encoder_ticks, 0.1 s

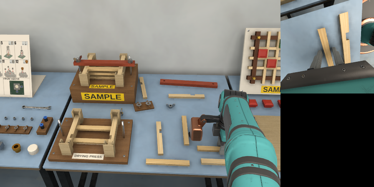R joints 20 -19 132 0 67 -101, 415 -128 18, 0 0 -100, -99 15 0, 34. Camera -200 213 802, 78 -5 -63, -8 -100 -2
2274,1837,3549,2049,2806,895,34

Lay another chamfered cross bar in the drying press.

2274,1838,3551,2049,2802,895,34
